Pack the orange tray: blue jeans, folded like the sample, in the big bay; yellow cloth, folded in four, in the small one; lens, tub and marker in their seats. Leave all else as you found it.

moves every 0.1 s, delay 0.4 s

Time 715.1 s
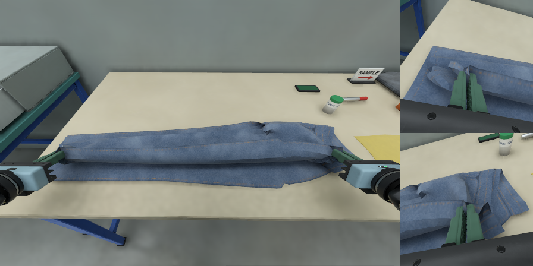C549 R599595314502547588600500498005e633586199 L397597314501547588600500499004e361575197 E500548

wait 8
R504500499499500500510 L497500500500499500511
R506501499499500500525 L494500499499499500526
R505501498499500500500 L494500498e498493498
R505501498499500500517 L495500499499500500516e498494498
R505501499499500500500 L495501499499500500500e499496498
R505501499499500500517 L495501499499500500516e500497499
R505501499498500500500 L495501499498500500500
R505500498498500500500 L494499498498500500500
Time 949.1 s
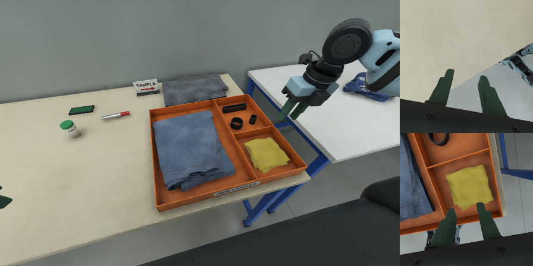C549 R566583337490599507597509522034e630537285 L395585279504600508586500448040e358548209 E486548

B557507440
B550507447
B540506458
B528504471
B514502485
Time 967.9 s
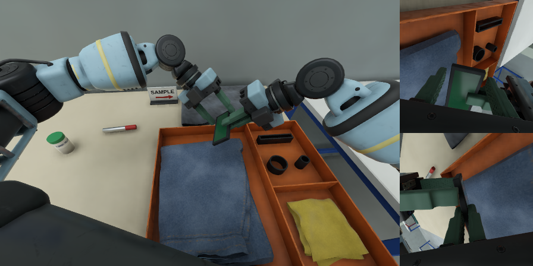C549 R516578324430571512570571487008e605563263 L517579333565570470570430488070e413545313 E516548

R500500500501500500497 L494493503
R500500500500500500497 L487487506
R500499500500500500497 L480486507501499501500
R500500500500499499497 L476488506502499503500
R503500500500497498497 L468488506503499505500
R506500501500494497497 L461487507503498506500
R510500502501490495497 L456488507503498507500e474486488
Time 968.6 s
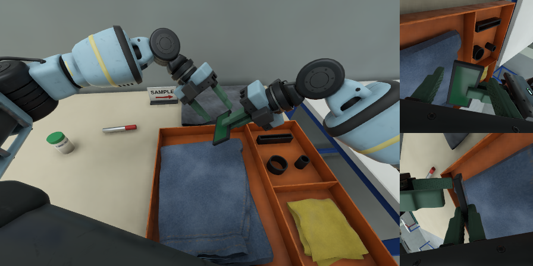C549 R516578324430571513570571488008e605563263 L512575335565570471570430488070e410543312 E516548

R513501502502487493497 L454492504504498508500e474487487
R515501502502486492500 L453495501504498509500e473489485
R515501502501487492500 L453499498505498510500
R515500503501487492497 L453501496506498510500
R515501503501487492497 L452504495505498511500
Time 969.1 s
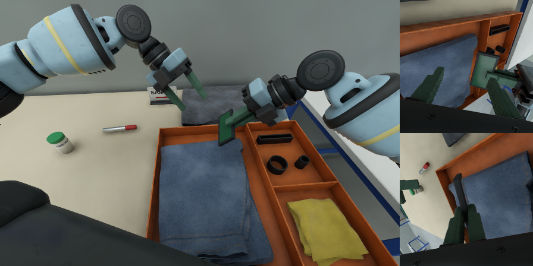C549 R520578324435576505576565499008e603560265 L491569338557579478578439486070e397537307 E516548

R515501503501486492497 L452505494505498511500
R516501503501486492497 L452507493506498511500
R516500504502487492497 L451509492506498511500e474500475
R517500504502487492497 L451510492506499511500e475499474
R517500504502487492497 L452511492505499510500
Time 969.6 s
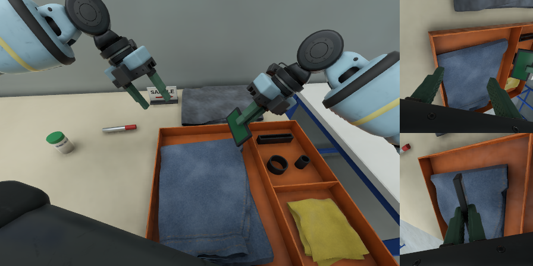C549 R529578326447585491582553521008e599554269 L465569336542590488589457484070e382535297 E516548

R517500504502487492497 L452512493505499509500
R517500505502486493497 L452512494505499508500
R517499505502486493497 L453511494505499507500
R518499505503486494497 L454511495504499506500
R519498505503486494497e498484501 L454512496504500506500
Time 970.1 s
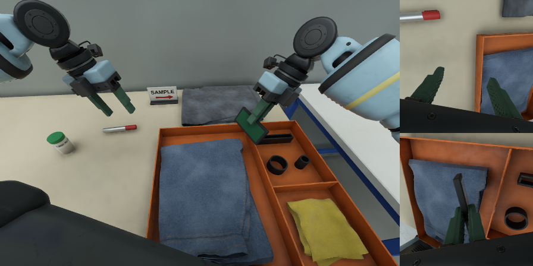C549 R538579328463591483581540543008e595548272 L439575332525597500595475483070e368537282 E516548

R519498506503486494497e498480501 L454512497503500505500
R519497507504486495497e498485501 L455512497503500505500
R519498506504486496497 L455512498504499505500
R519499506504486496497 L455512498504499505500
R519500507504486496497 L455512498504500505500
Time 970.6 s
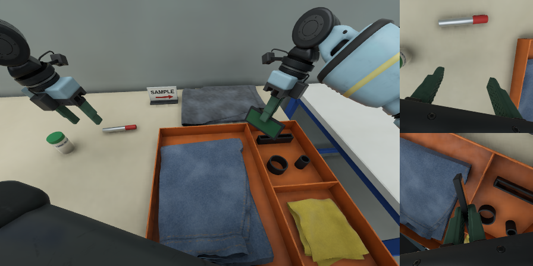C549 R548578331479596480570529565008e592540273 L414581330514599508598487482070e359541266 E516548

R518500507505486496497 L456512499504500504500
R517501507505486497497 L463510499503500504500e495505482
R516502506505485498497 L473507499502500503500e497504487
R515505506504485498497 L486503500501500502500e498502494
R513506506505485498497 Le499500498
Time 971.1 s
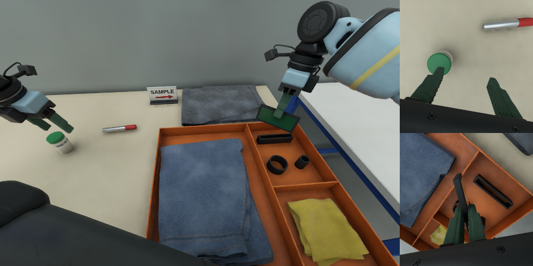C549 R558577334491598484552519583008e592538273 L390588329506599515598497482070e354543251 E516548

R512510505505485498497
R510511504504485499497 L500500500
R507513504504485499497 L500500500
R505516503504486499497
R503521502504486500497e508507496
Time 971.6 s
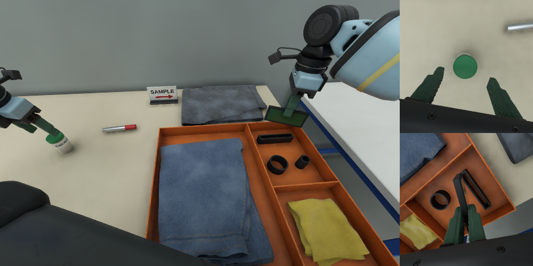C549 R565580338498600491527509596008e595538272 L382589329503599517598500482070e353544248 E516548

R501523502504485500497
R500520501504488500497
R499516501502491500497
R499508500501495500497
R499502500501498500497
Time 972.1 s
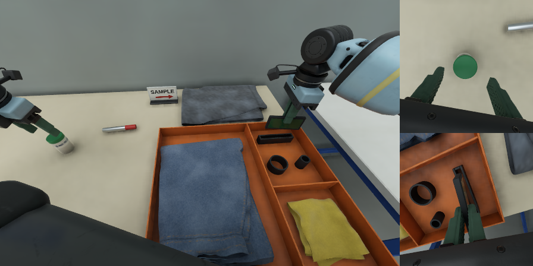C549 R568590339500600498500502600008e599542270 L382590329503599517598500482070e353544248 E516548

R500500500500500500497
R500500500500500500497
R500501500500500500497
R499504499500500500497
R498507499500500500497
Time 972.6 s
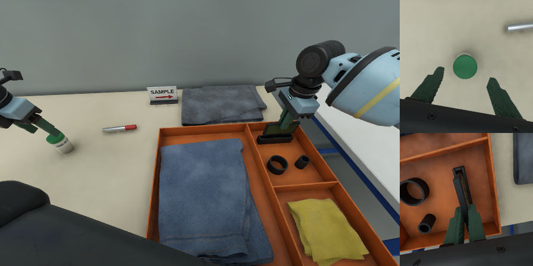C549 R567594339500600500491500600008e600545269 L382590329503599517598500482070e353544248 E516548

R499507499500500500497
R500505500500501500497
R500505500500501500497
R500505500500500500497
R500505500500500500497
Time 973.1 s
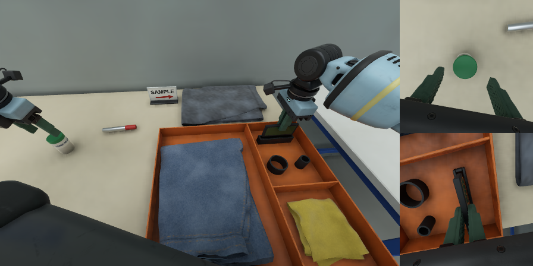C549 R567597339500600500491500600008e600546269 L382590329503599517598500482070e353544248 E516548

R500504500500500500497
R500503500500500500497
R500501500500500500497
R500500500500500500497
R500500500500500500497
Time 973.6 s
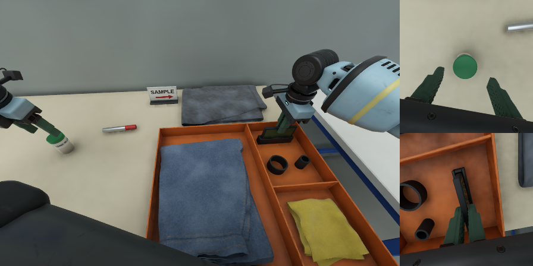C549 R567599339500600500492500600008e600548269 L382590329503599517598500482070e353544248 E516548

R500500500500500500497
R500504500500500500497
R500508500500500500497
R500510500500500500497
R500508500500500500497
R500506500500500500497
R500505500500500500497
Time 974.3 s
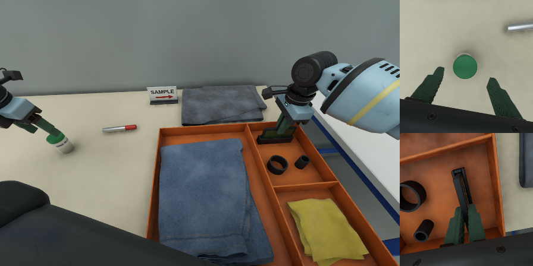C549 R567601339500600500492500600008e600549269 L382590329503599517598500482070e353544248 E516548

R500504500500500500497
R500503500500500500497
R500502500500500500497
R500501500500500500497
R500501500500500500497
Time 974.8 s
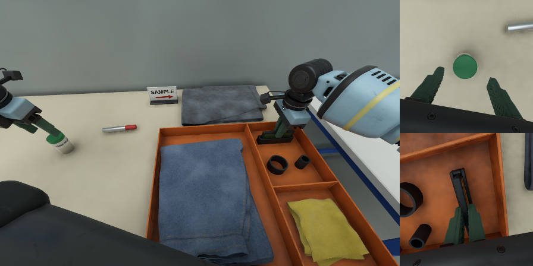C549 R567605339500600500492500600008e600551269 L382590329503599517598500482070e353544248 E516548

R500501500500500500497
R500501500500500500516
R500500500
R500500500500500499519
hold
R499498500500500500500
R500492500
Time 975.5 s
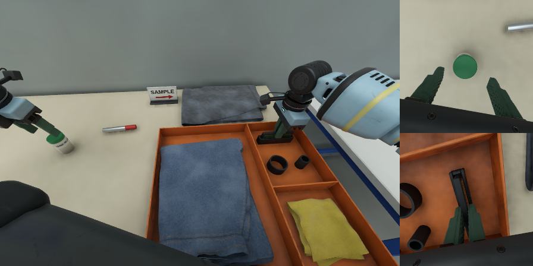C549 R567606339500600500492500600016e600551269 L382590329503599517598500482070e353544248 E516548

R500484500
R500477500
R500473499500500500504
R505476496500502501500e507486496
R510481491500505502504
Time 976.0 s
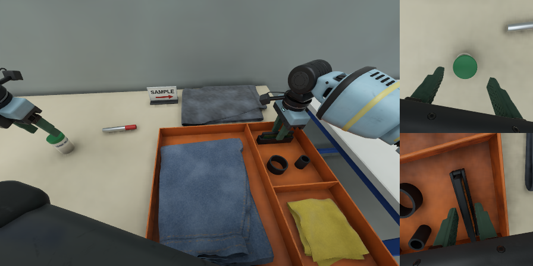C549 R567603339500600500492500600028e600549269 L382590329503599517598500482070e353544248 E516548

R515481486500507504500
R518478482500509505505
R520476480500510505500
R520477479500510505504
R520481479500510506500
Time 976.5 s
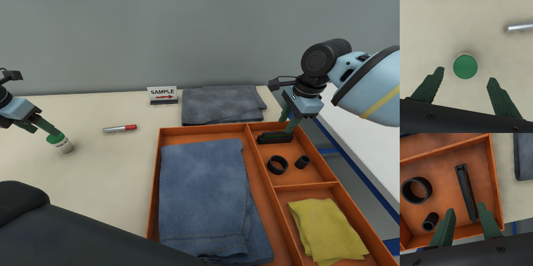C549 R570591336498600501496499600036e605544266 L382590329503599517598500482070e353544248 E516548

R520483479500510506504
R519486478501511506500
R519488477502511506504e524498470
R519490476502510507500
R519492476502510507504
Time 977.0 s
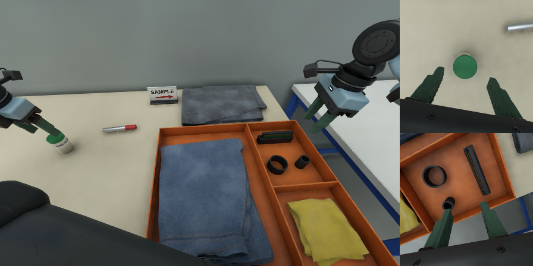C549 R580579326488599503515499599049e618542254 L382590329503599517598500482070e353544248 E516548

R519495476502511507500
R519495476503511507505
R519496475503511507500
R519497475503511507504
R519498475503511507500
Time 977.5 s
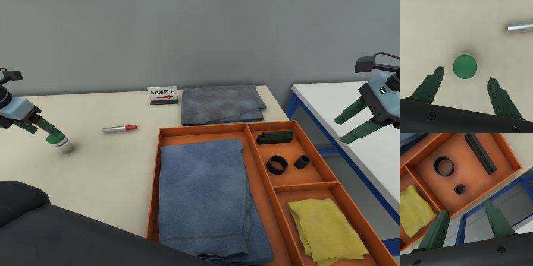C549 R590574313478597510534498594057e630543236 L382590329503599517598500482070e353544248 E516548

R518499476503511506504
R515499479502509505500
R512500484502506504500
R506500492501503503500
R502500498500501501500
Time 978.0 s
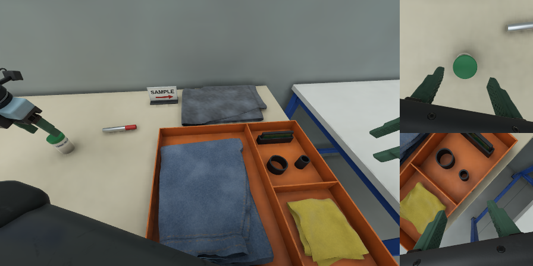C549 R601572300469593521554498584070e638544215 L382590329503599517598500482070e353544248 E516548

hold
hold
L499513504500500500496
L498525508500500500494
L499526508
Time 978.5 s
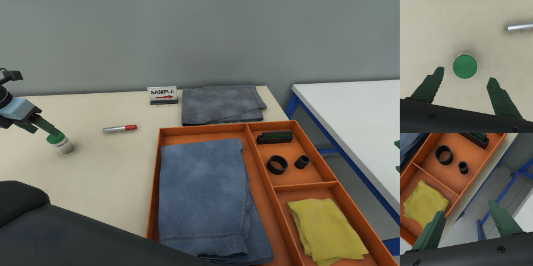C549 R605572294466591526560499580070e639544207 L382590329503599517598500482070e353544248 E516548

L500520505
L500517503
L500515502
L500509501
L500503500500500500497
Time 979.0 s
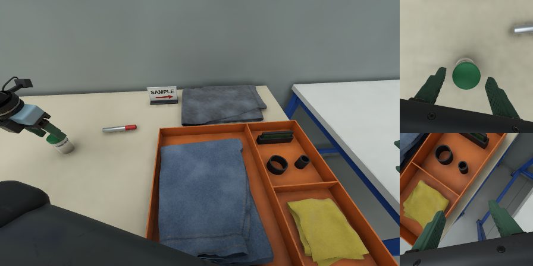C549 R605572294467591526560500580070e639544208 L382599331503599517598500482064e354544250 E516548

L500500500
hold
hold
hold
L500500500500500500494
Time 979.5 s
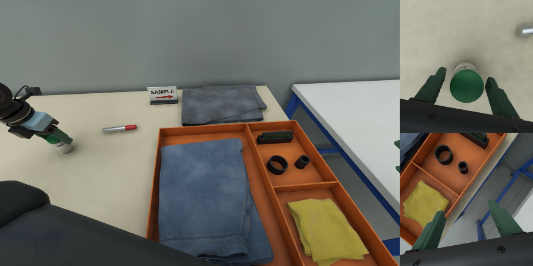C549 R605572294467591526560500580070e639544208 L382604332503599517598500482061e354544251 E516548

hold
L500500500500500500494
hold
L500500500500500500494
hold
L500500500500500500494
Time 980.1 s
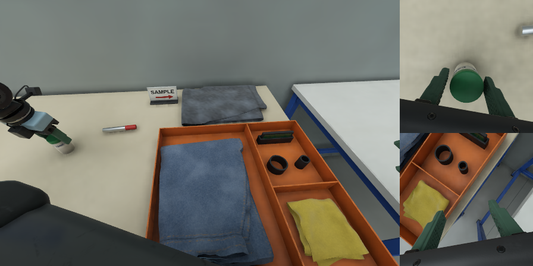C549 R605572294467591526560500580070e639544208 L382604332503599517598500482049e354544251 E516548

hold
L500500500500500500494
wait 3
L500493500e500503499
Re500497499 L502486500e500504499
L508482500
L514481501501501500500
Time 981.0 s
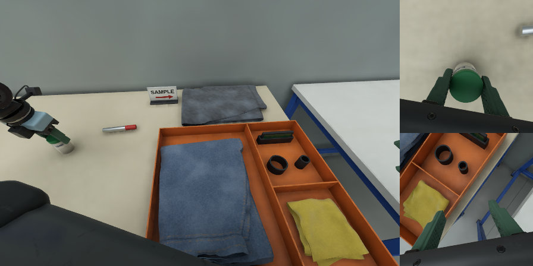C549 R605572294467591526560500580070e639544208 L382604332503599517598500482044e354544251 E516548

L523478500500503500500
L530472500500503500500
L533472500500503500500
L534475499500504500500
L536479498499504500500
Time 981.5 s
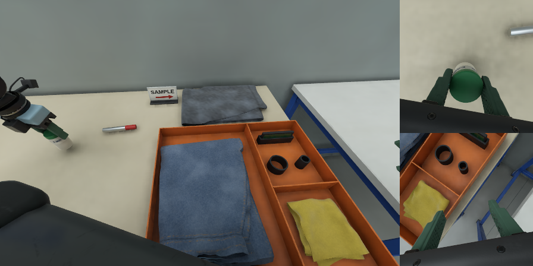C549 R605572294467591526560500580070e639543207 L386596332503598517598500481044e354544253 E516548

L538482498499504500500
L540485498500505500500
L541488497500506500500
L542491496500506500500
L543494495500506499500e515492525
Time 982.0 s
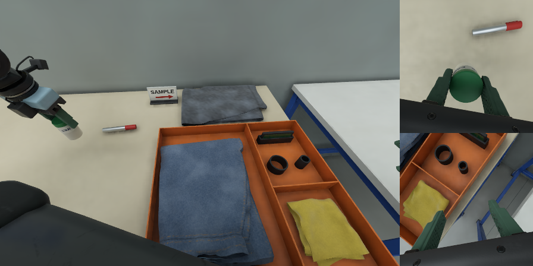C549 R605572294467591526560499580070e639543207 L405582332504599517597500475044e357541263 E516548

Re501498499 L544496495500506499500e515489526
L545498495500506500500
L545499495500506500500
L546500494500507499500
L546502494500507499500
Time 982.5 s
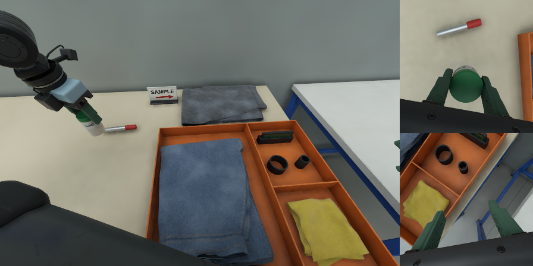C549 R605572294467591526560499580070e639543207 L427577330506598516593500464044e364538277 E516548

L546502494500507500500
L546502494500507500500
L545502493500506500500e531493526
L544503493500506500500e532493524
L544502494500506499500e534493522
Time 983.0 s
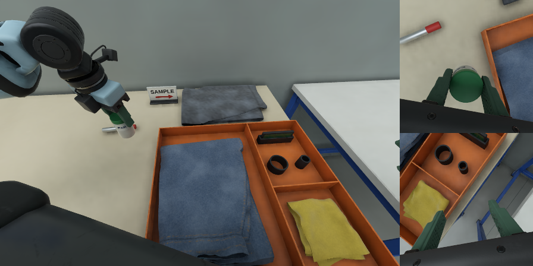C549 R605571294467591526560499580070e639543207 L452577326508598515588500453044e378533293 E516548

L544502494500506499500
L543501494500506500500
L542501494500506500500
L542500494500505500500
L542500494500505499500e540496512
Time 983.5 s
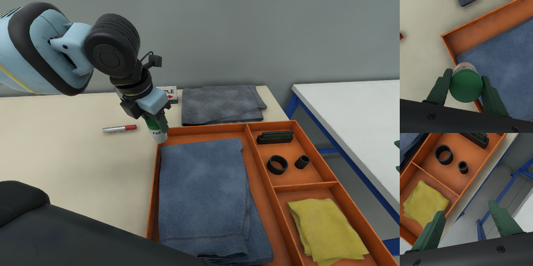C549 R605572294467591526560500580070e639543207 L476578323510599514583500443044e396530306 E516548

Re500504501 L542500494500505499500e539495510
L542500494501505500500e540497508
L542501494501505500500e541498506
L543500495500506499500e540499504
L543501495500506499500e540501502
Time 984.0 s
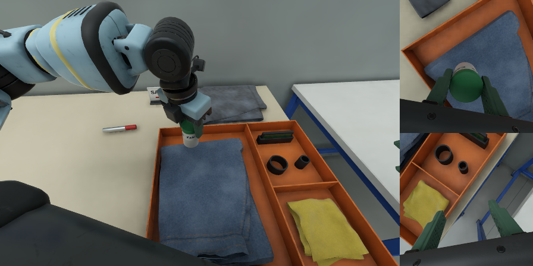C549 R605572294467591526560499580070e639543207 L499579320511599513576500435044e418529313 E516548

L543502495500506500500e542501500
L544503495500505500500e543500497
L545503495500506500500e543500495
L546504495501506500500
L546506496501506499500
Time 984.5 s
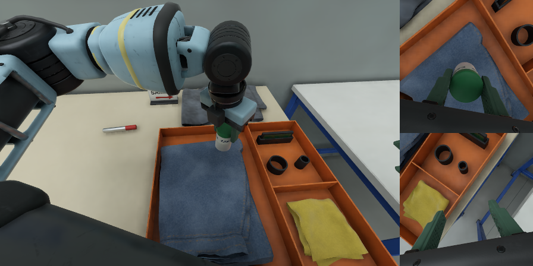C549 R605572294467591526560500580070e639544207 L522580317512599512569500428044e441529315 E516548

L546508496500506499500
L542514497500505499500
L536520498501504500500
L524522499
L514520500e512509494
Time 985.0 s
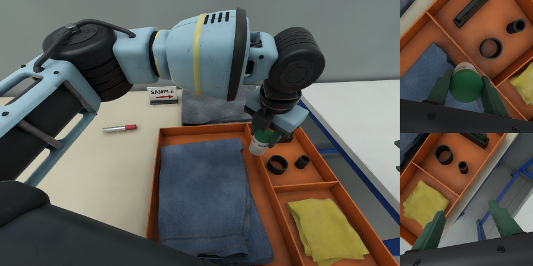C549 R605572294467591526560499580070e639544207 L546582314513599510561500421044e464531310 E516548

L506512501500500499500e503505498
L501505500e499502500
Le499498500
hold
hold
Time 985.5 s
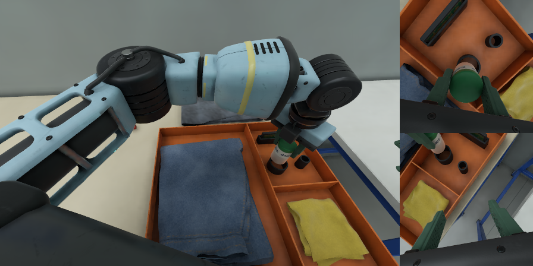C549 R605572294467591526560500580070e639544207 L561592313514599510557501418044e476536306 E516548

hold
hold
L502501500
L504503499
L504505499
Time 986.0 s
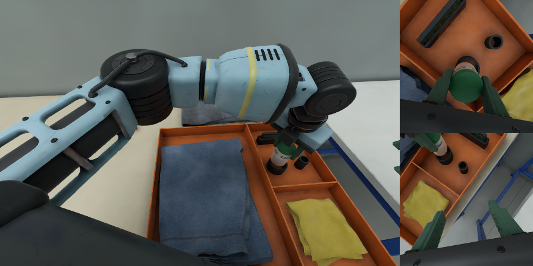C549 R605573294467591526560500580070e639544207 L561593313514599510557500418044e476537306 E516548

L502505500
L500505500
L499505499
L500506499
L500505500
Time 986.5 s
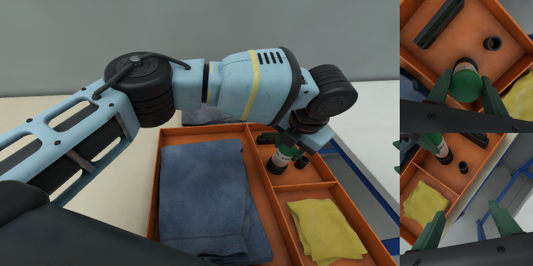C549 R605573294467591526560500580070e639544207 L562595313514599510557500418044e477538305 E516548

L500503500
hold
hold
hold
L500504500
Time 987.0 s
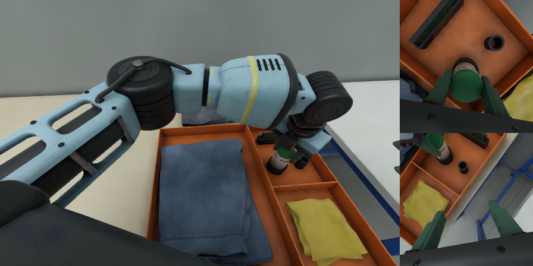C549 R605573294467591526560500580070e639544207 L562597313514599510557500418044e477539305 E516548

L500509500
L500511500
L500510500
L500508500
L500506500
L500505500
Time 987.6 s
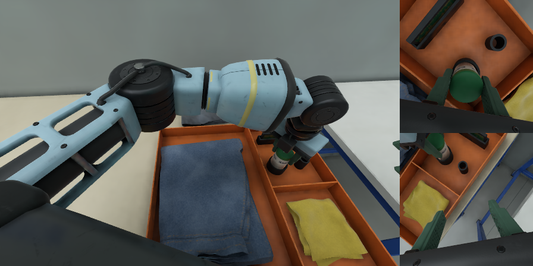C549 R605573294467591526560500580070e639544207 L562600313514599510557500418044e477541305 E516548

L500504500
hold
hold
L500501500500500500515
hold
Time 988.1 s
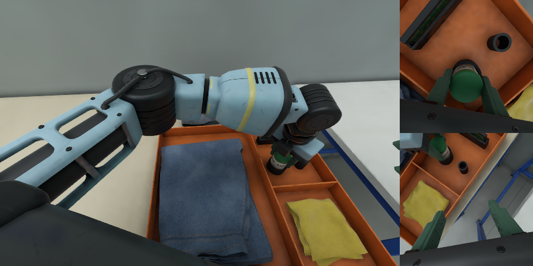C549 R605573294467591526560500580070e639544207 L562603313514598510557500418044e477543305 E516548

L500500500
L500499500
L499491499
L497481498
L496473498
L496471497
L497481498
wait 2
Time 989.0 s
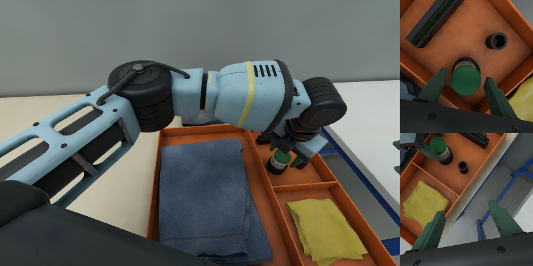C549 R605573294467591526560500580070e639544207 L561596312514598510557500418059e476539306 E516548

hold
L491495501499501501500e494492503
L481489503498501502500e485490507
L470484507498501503500e477489510
L463482508497502505497
L459481509497502505500
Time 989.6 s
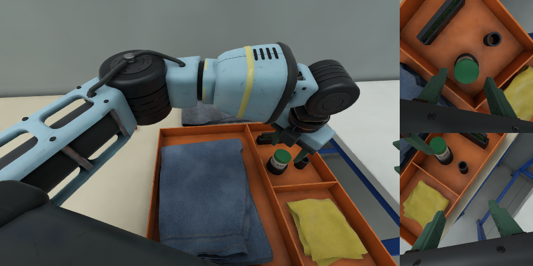C549 R605573294467591526560500580070e639544207 L560592312514599510557500418059e474536307 E516548

L459485509496502505500
L459487512496503506500
L459490513496503507500
L459493514496503507500e474494505
L458495516496504508497e475495504
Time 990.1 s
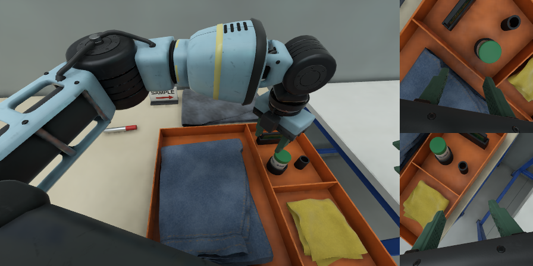C549 R605573294467591526560500580070e639544207 L542583316508600505555500416056e459531312 E516548

L458497517495505508500e477498504
L458499517495505508500e478500503
L457502518496505509500e479500502
L457503518496505510500e481500502
Re500500501 L457503519496505510500e482491499
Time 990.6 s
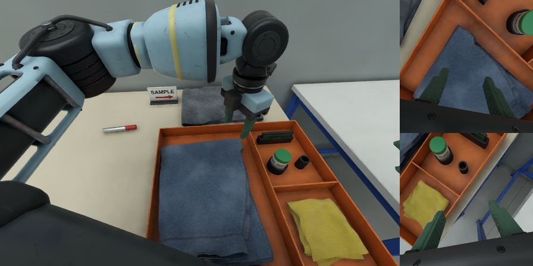C549 R605572294467591526560500580070e639544207 L520578323495600498549500413053e445528315 E516548

L456504519496506510496e482486497
L455503519496506510500e483485496
L454504518496506510496e485486496
L454504518496505510500e486485495
L454502517496505510500e487489496
